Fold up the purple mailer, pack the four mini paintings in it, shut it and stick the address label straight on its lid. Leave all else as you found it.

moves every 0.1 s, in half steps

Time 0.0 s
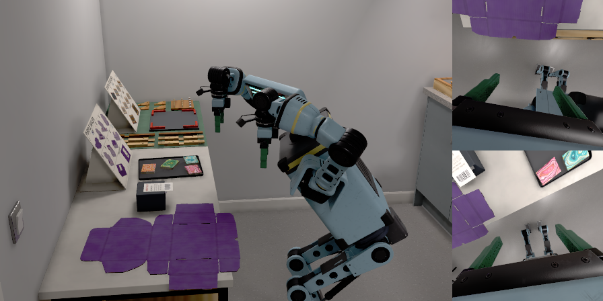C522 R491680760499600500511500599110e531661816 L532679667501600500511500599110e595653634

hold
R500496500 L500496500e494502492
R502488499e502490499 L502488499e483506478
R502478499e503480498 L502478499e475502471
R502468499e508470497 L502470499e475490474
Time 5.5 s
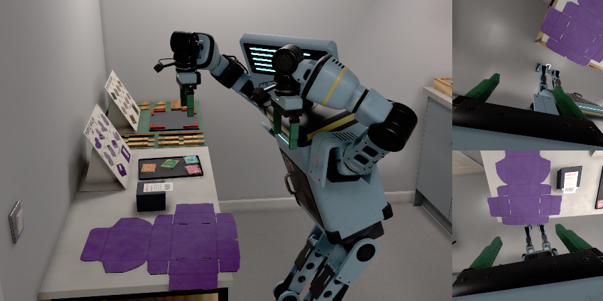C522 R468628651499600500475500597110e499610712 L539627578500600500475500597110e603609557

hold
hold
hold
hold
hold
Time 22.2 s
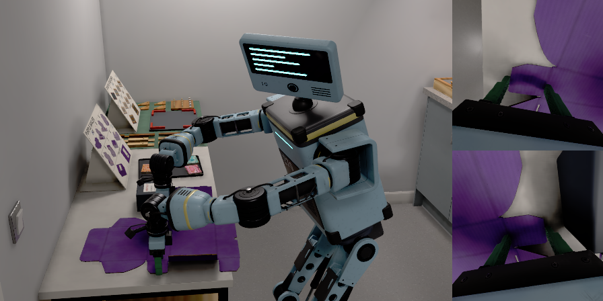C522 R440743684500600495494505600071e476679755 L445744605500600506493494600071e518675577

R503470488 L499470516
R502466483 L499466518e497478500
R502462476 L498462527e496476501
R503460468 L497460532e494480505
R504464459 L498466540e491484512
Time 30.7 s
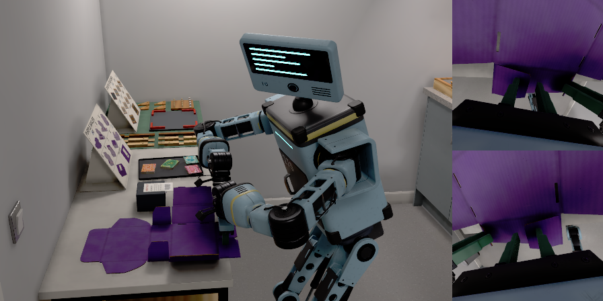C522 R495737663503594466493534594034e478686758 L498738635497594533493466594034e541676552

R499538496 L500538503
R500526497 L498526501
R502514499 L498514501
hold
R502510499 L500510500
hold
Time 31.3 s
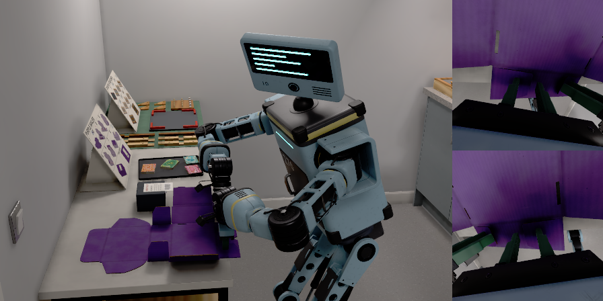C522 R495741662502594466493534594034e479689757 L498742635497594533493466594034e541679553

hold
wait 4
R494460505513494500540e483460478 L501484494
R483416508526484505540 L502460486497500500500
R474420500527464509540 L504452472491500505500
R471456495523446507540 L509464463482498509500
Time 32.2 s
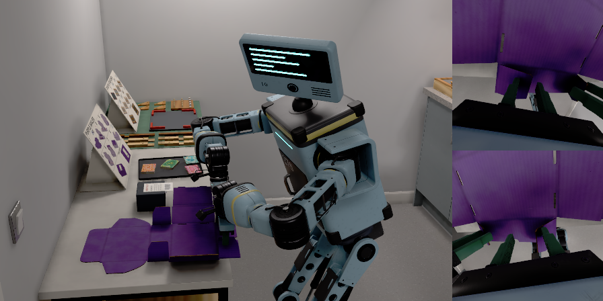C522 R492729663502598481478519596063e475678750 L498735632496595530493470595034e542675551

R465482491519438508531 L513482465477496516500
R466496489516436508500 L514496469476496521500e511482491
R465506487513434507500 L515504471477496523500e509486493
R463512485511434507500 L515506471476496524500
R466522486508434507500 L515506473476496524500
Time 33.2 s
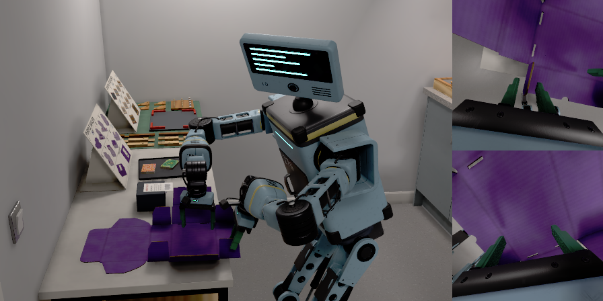C522 R473738655500600500400500510094e474675732 L504734620466594497492500600034e545672548

R481538492500462500500
R493528498500488500500
R500524500
R503522500
R503524500
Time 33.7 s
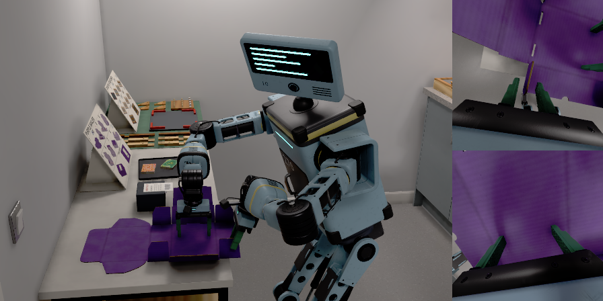C522 R470744654500600500400500493094e475678731 L504734620466594497492500600034e545672548

hold
hold
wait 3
L496500498
hold
L496500498
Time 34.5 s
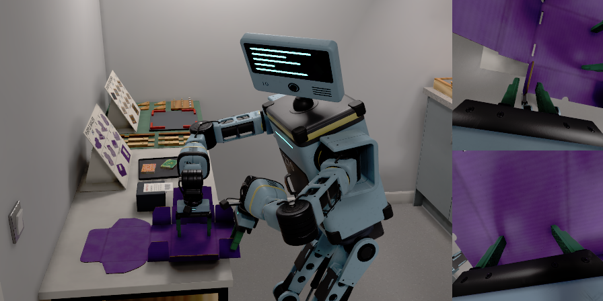C522 R470744654500600500400500493094e475678730 L504734620466594497492500600034e545672548

hold
hold
L498500497500500500466
hold
hold
hold
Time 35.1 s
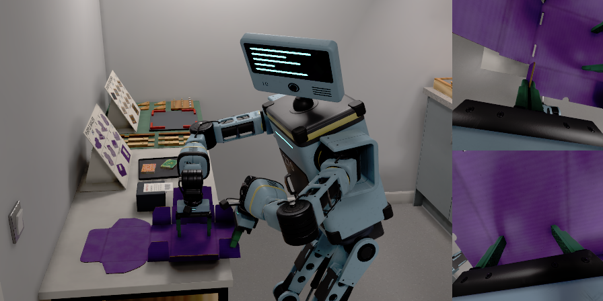C522 R470744654500600500400500493094e475678730 L504734619466594497492500600003e546672548

hold
hold
L484490499502498499500
L469482499502498496505
L458478498503498488500
L455482497504498476505
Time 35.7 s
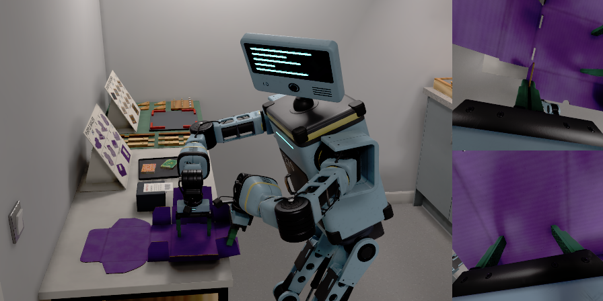C522 R470744654500600500400500493094e475678730 L501732619471596497493501600003e543669549

L458488498505498464500
L459494499504498454500
L462498499505498451500
L462502499506498455500e450498544
L459508499505498471500
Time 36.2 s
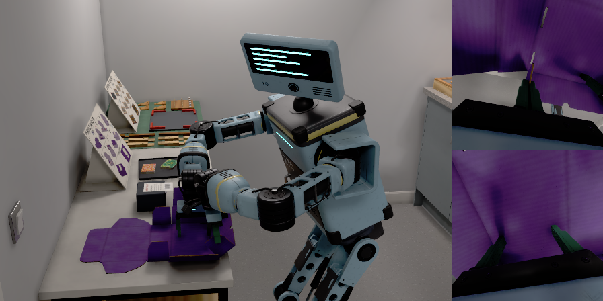C522 R470744654500600500400500493094e475678731 L491730618516599500493501600003e531667559

L454514500
L453520498501498504500
L453526498501498512500
L456534499501498514500
L463536501500498513500
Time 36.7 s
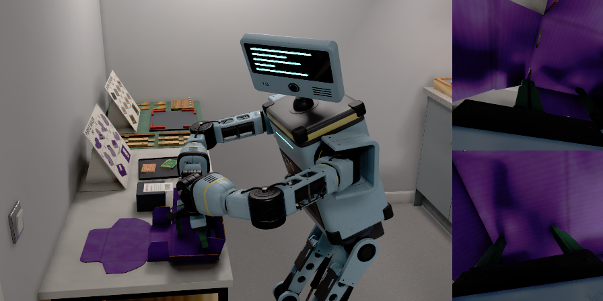C522 R470744654500600500400500493094e475678731 L482733617518598501493501600003e526669564

L477526500
L488516501501498504505
hold
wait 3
L497502500500500500500
hold
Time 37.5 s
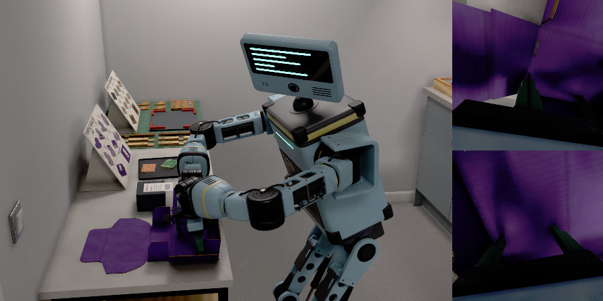C522 R470744654500600500400500493094e475678731 L478737617514599500494501600003e526671565

hold
hold
L497502500500500500500
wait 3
L497502500500500500531
hold
hold
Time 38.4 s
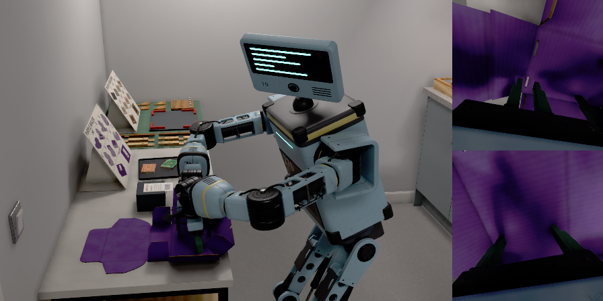C522 R470744654500600500400500493094e475678731 L478737617513599500494501600023e526671565

L499502498
hold
hold
L490498497501498502500
L460486498500496510500
L429476497499496518500
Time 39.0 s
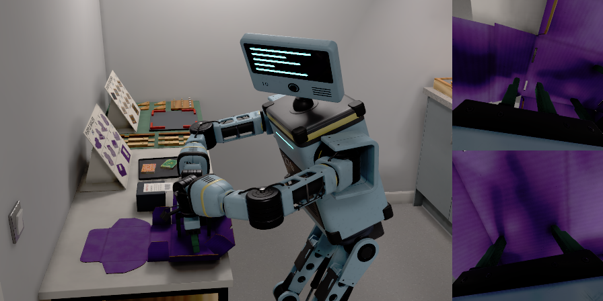C522 R470744654500600500400500493094e475678731 L473735617508600500492500600034e525670565

L415478495499498516500
L415488492499500508500
L415500492501500502500
L415508492502500496500e459502568
L424512493501500494500e459502575
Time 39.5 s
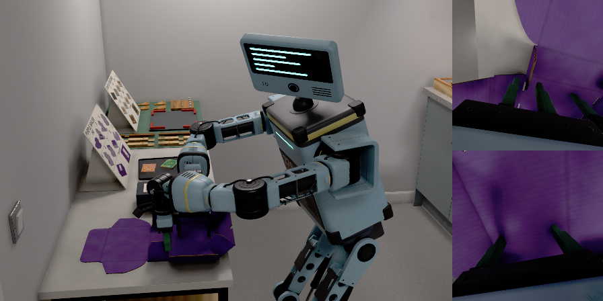C522 R470744654500600500400500493094e475678731 L452733615505600501492500600034e516669578

L431512493499500496500e461504581
L454510496
L479504499
hold
L498502497500500500500
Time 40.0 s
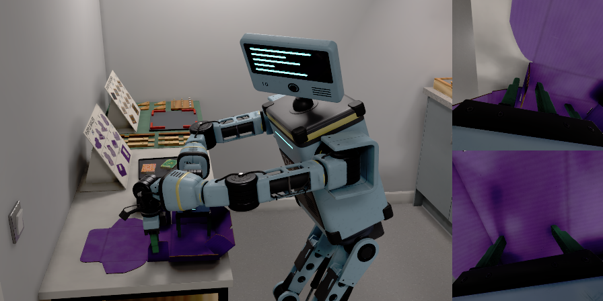C522 R470744654500600500400500493094e475678730 L442734615507600500492500600034e511670591

hold
L497502500500500500466
L496504498
L495504496
L495502496
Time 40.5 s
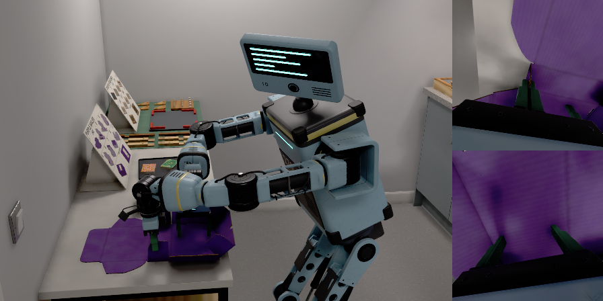C522 R470744654500600500400500493094e475678730 L441734614507600500492500600003e511670591

hold
L496502501502500499500
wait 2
L510492503502498499505
L522482503501498502500
L531478504501498507505
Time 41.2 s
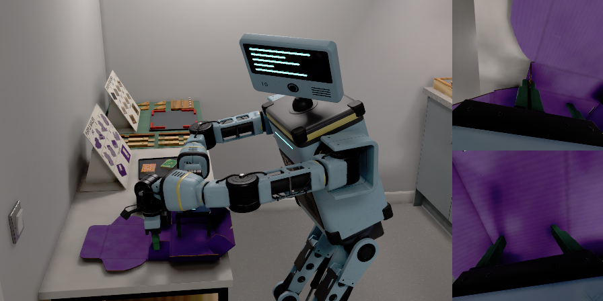C522 R470744654500600500400500492094e475678731 L443733614506600500493501600003e512669587

L534482504501498517505
L532484505499500528500
L532488505500500536500
L532492505499500538500
L532496505500500536500
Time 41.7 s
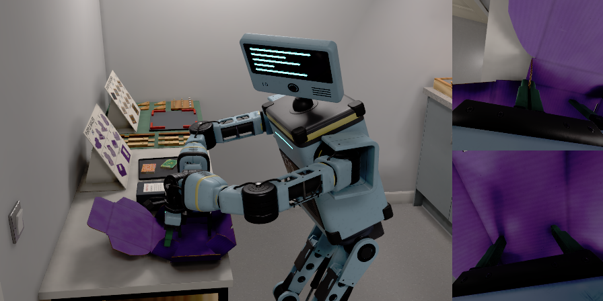C522 R470744654500600500400500491094e475678730 L451730614479598497492501600003e524668567

L536502507502502522500e535498460
L542508508
L545516508503502485500
L547526509505500471500
L543534510505502468500
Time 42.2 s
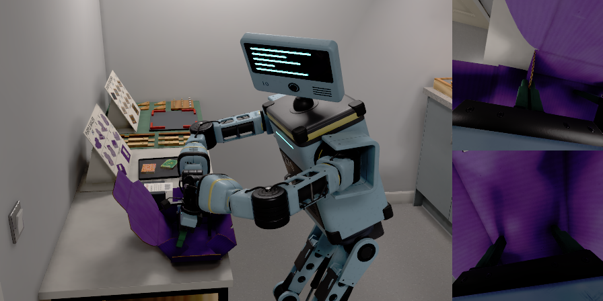C522 R470744654500600500400500491094e475678730 L462732615472596497492501600003e529668561

L536540507505502471500
L524538504504500479500
L511534504
hold
hold
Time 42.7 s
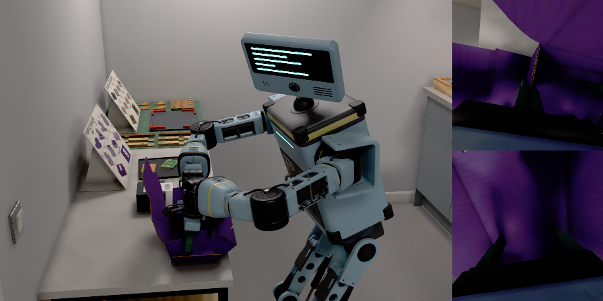C522 R470744654500600500400500491094e475678730 L467737616485599498491501600003e528670562

hold
hold
R504466505500526500460 L497522500499502511490
R510414510500550500460 L499530498498502524500
R513396513500564500460 L506530498498500527500e524512479
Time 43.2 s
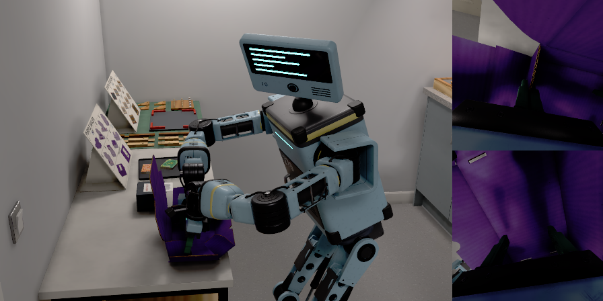C522 R471739655500600500400500503080e474674732 L467738616478597497492501600003e530671560

R519418521502570499460 L507528499498500524500e518512484
R518436526499570498460e495466526 L506520501500500513500
R518450529499570498460
R517458532500570500471
R521468537500570500500
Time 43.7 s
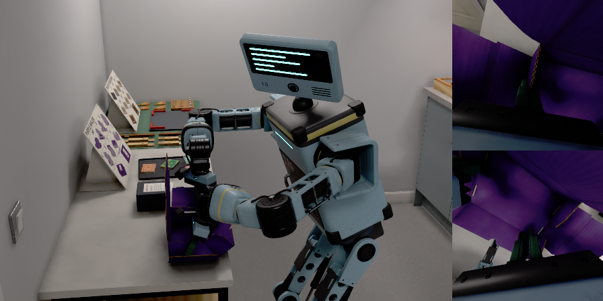C522 R477718662499600499427500569000e473666740 L467740616462592496492501600002e533672558

R524476544498570501500
R529488551498570504500e502490549
R533500558499570506500e504492550
R531504557498564507500e505498549
R520504535498540504500
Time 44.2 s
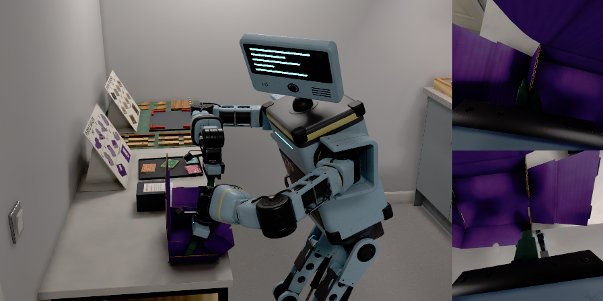C522 R484715675494600499479500598000e474664753 L468740616462592496492501600002e533672558

hold
L504512499
hold
hold
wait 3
R497502500
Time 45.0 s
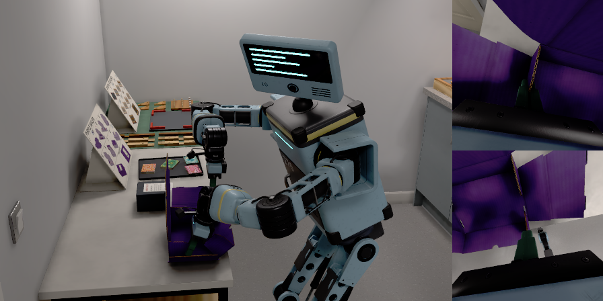C522 R486715678493600499490500599000e474664754 L468740616462592496492501600002e533672558

hold
R500502500
hold
R497516500500502500500 L503510500502500493500
R493540498 L503508500503500490500
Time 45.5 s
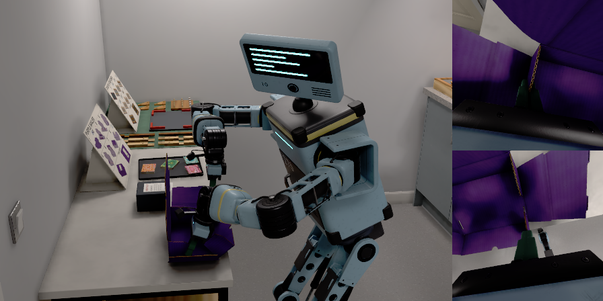C522 R485718678493600499490500600000e474665755 L467740616463593497492500600002e533672558

R483546498500502500500 L503508500501500489500
R469528496
R460518498
R458522498
R458526498
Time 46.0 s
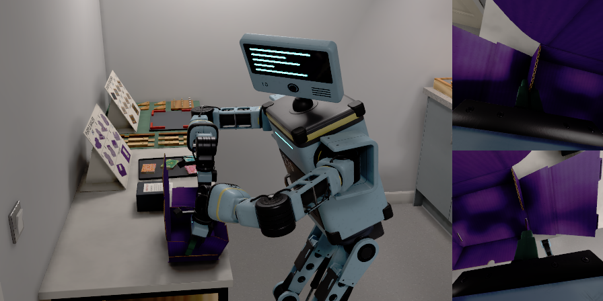C522 R477723677493600499491500600000e474669755 L467740616465594496492501600002e532672558

R460530498
R463536498
R469542499e502512496
R479536499
R490520500
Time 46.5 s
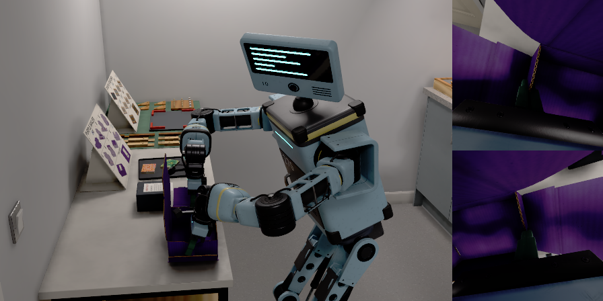C522 R468729676493600499491500600000e475671754 L467740616465594496492501600002e532671558

hold
hold
L497502500500500500500
R496514501
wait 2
L497502500500500500514
hold
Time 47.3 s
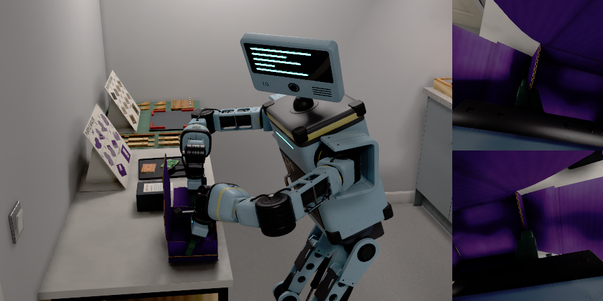C522 R468730676493600499491501600000e475671754 L467740616465594496492501600002e532671559

hold
hold
L497498500502500499500
L503462498502500493500
L509416495503502490500
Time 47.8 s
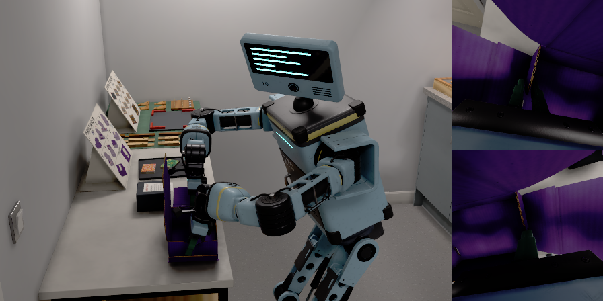C522 R468730676493600499491501600000e475671754 L468739616466594497492501600016e532670558

L503398475500502500500e523446477
L492404448499500511500e543452461
L486430420499500521500e563472451
L484460398498500527500e579492446
L489480385499500521500e585502449
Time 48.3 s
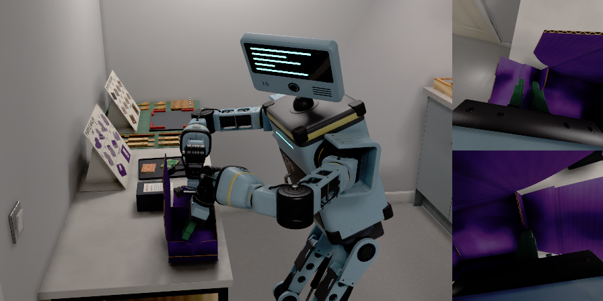C522 R467730676493600499491501600000e475671754 L466715599455589497493500600016e546660547

L497496378499500511500e581506457
L500530399499500506500e562516472
L499562427e539524485
L501568462
L500552490
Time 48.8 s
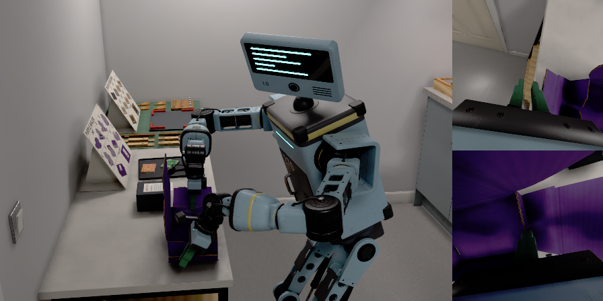C522 R467730676493600499491501600000e475671754 L467722577450587497493500600016e560665540

L497520512
L495498526
L495470539
L494448551
L494444563
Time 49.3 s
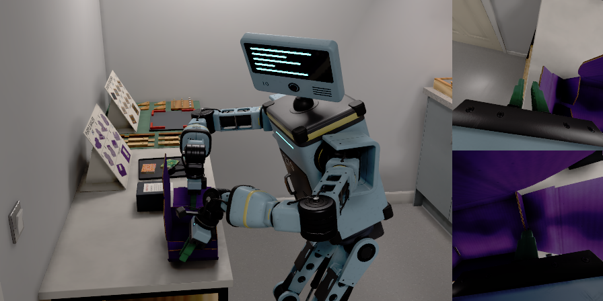C522 R467730676493600499491500600000e475671754 L466720584450586496493500600016e556664542

L492450575e456474522
L490462581e448476528
L491474583e445484530
L496490556
L498498520
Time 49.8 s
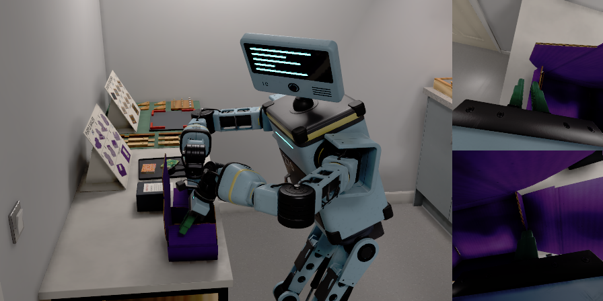C522 R467730676493600499491501600000e474671754 L465711604450586496493500600016e544660549

L497500502
hold
hold
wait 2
L497504502
hold
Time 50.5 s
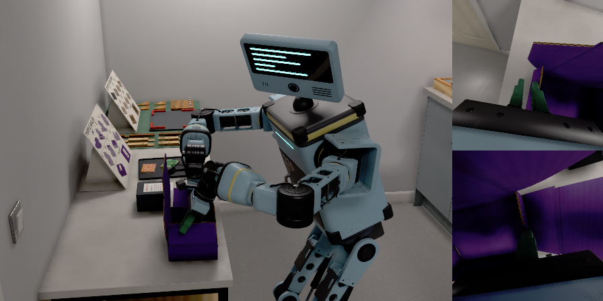C522 R467730676493600499491501600000e475671754 L465711604450586496493500600016e543660549

hold
hold
L497502500500500500540
L497502500500500500540
L497502500502500499540
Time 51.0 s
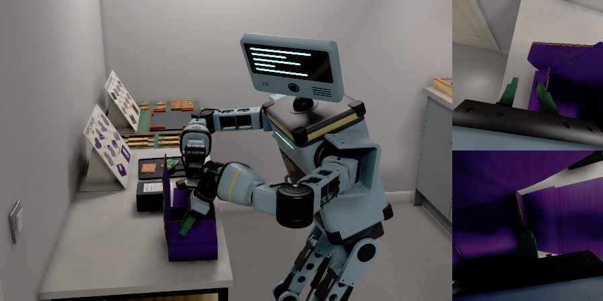C522 R467730676493600499491501600000e475671754 L465711604450586496493500600046e543660549

L497502500500500497536
hold
hold
L497506512
L494518541
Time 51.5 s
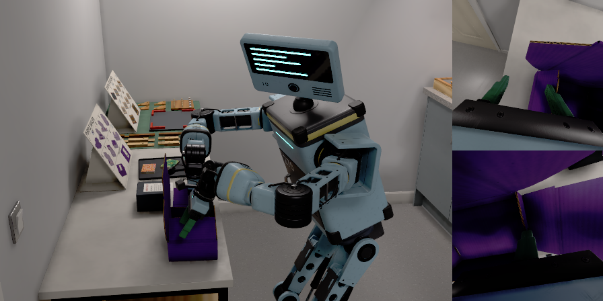C522 R467730676493600499491500600000e475671754 L465711605450587497493500600075e543660549

L491538557
L491558547
L495574526e481532518
L497582510e490536510
L497584500e495540506
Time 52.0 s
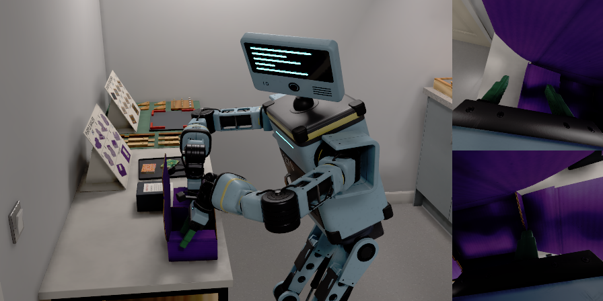C522 R467730676493600499491501600000e475671754 L463728616450587497493499600075e535667555

L499588498e498542507
L499572498e499534506
L498540497
hold
L498500497
hold
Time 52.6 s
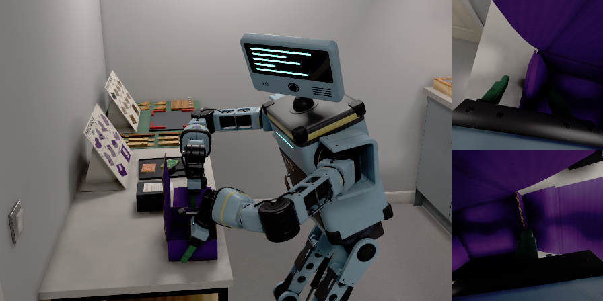C522 R467730676493600499491501600000e475671754 L464740616450587497493500600075e535674557

L499502498498500501460
L499502498498500501460
L499502498500500500460
L498500497500500500460
L498500497500500500464
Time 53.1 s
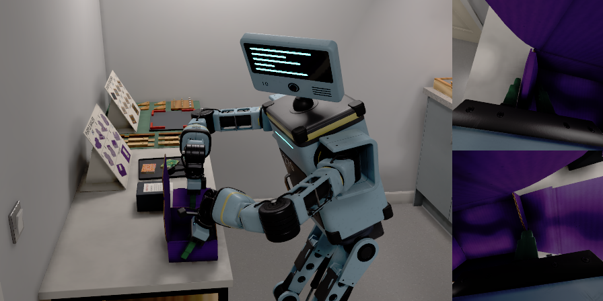C522 R467730676492600499491501600000e475671754 L464740616450586497494499600030e535675557

hold
L498504497
hold
hold
hold
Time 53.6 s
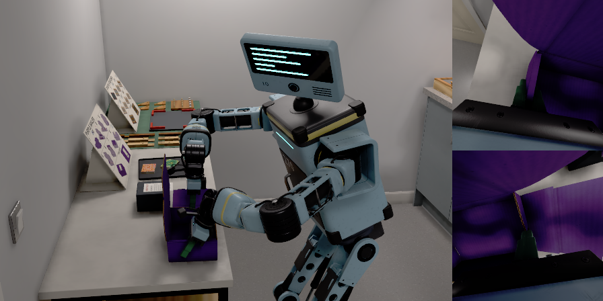C522 R467730676492600499491500600000e475671754 L464740615450586496493501600009e535674556

L498506507502500499497
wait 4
L496516505
L495528504
L493538501
L494546499502500499505
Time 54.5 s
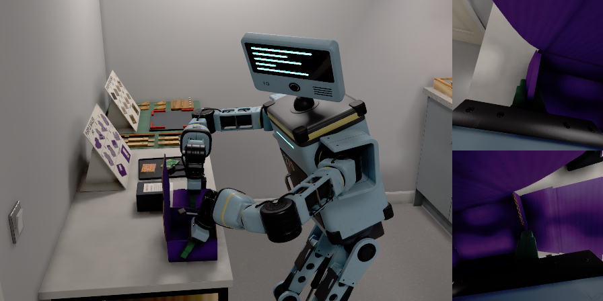C522 R467730676492600499491501600000e475671754 L463741615449586497494500600010e535675556

L494542499500500497500
hold
hold
hold
hold
hold
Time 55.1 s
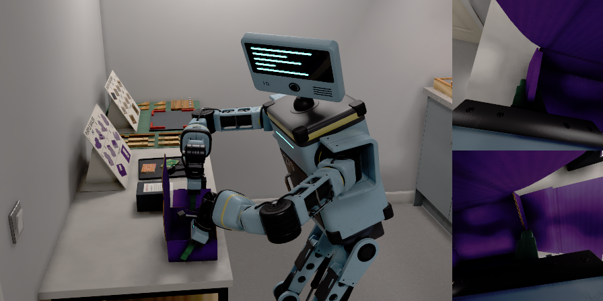C522 R467730676492600499491500600000e475671754 L463742615450587497494501600010e535676557

R496488498500502510516
R490462497498504524500
R482446506499504531500
R480450523499502531500
R476462544498500530500
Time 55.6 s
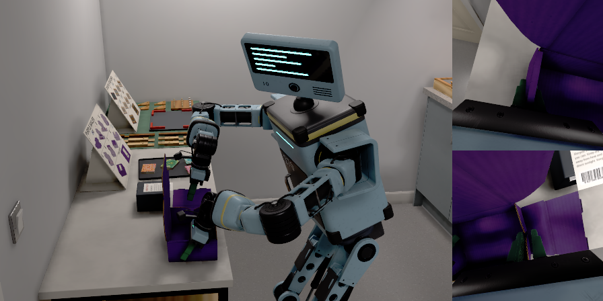C522 R465720679471596498494500600016e475666757 L463742615450587497494501600010e535676557

R471472563498500530500e517478568
R469482585498502527500e528482588
R473488599499500521500e541492605
R481498609500500513500e553500611
R487512607e561504605
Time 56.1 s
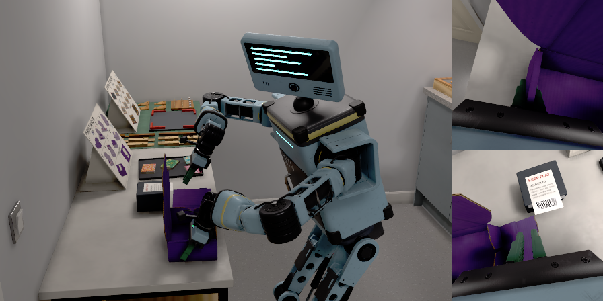C522 R458715706450587496494501600016e484662782 L463742615450587497494501600010e535676557

R490542581e553518578
R493566553e536528543
R496564524e516524518
R496546501
R496516482
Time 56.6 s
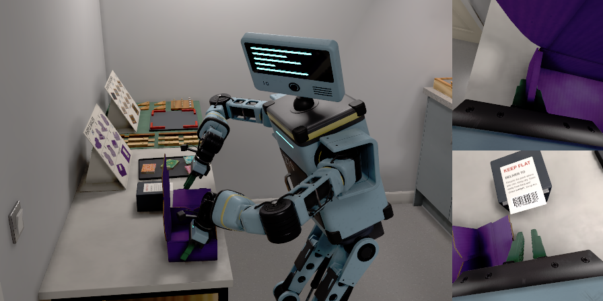C522 R457728715450587497494500600016e492668794 L463742615450587497494501600010e535676557

R499494470
R498462456
R499440443
R499438427
R499448417e455470419
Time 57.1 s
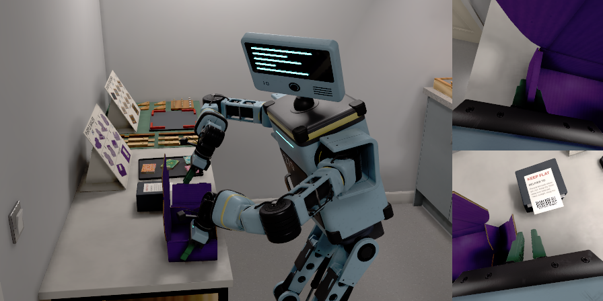C522 R458716703450587497494500600016e484664782 L463742615450587496494501600010e535676557

R500462409e456474408
R500474412e463484410
R499488443
R498498481
R496500498
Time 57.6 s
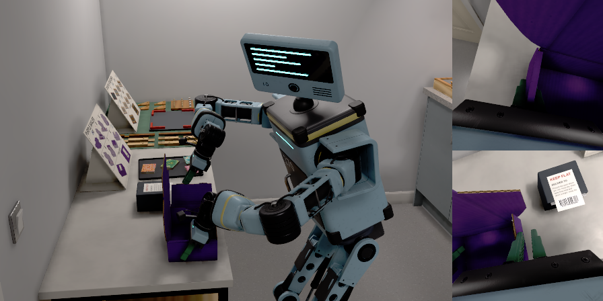C522 R459710687450587497494500600016e477660765 L463742615450587497494501600010e535676557

hold
hold
hold
R493504498
hold
R493504498
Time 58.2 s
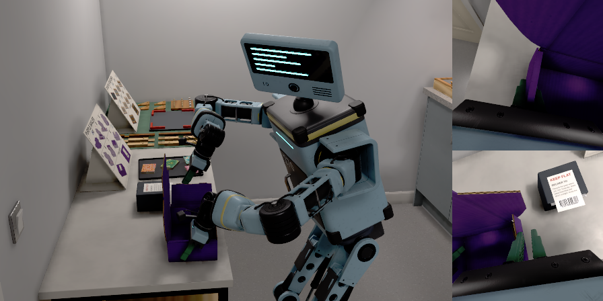C522 R459710687450587497494500600016e477660765 L463742615450587497494501600010e535676557

hold
hold
hold
R496502498500500500540
R496502498500500500540
R496502498500500500540
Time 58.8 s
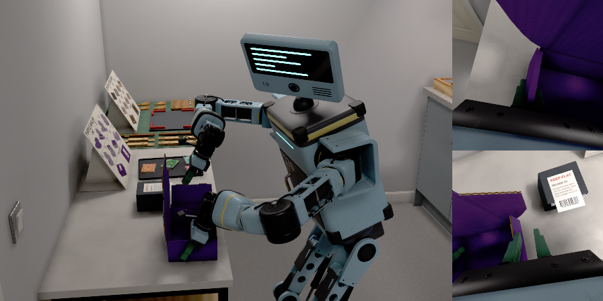C522 R459710687450586497494500600033e477660765 L463742615450587497494501600010e535676557

R496504498500500500540
R496504498500500500528
hold
hold
hold
R495508484
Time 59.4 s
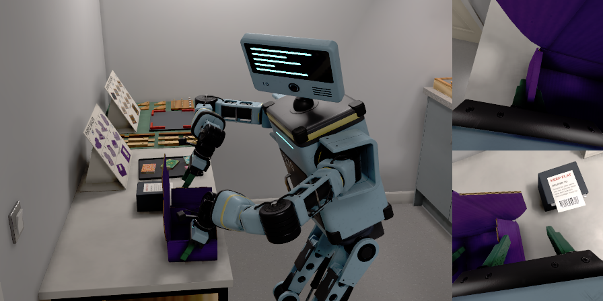C522 R459710686450586497494501600075e477660765 L463742615450587497494501600010e535676557

R492514458502498499500
R491526446
R494542449
R497554464e495524464
R496564482e498528478
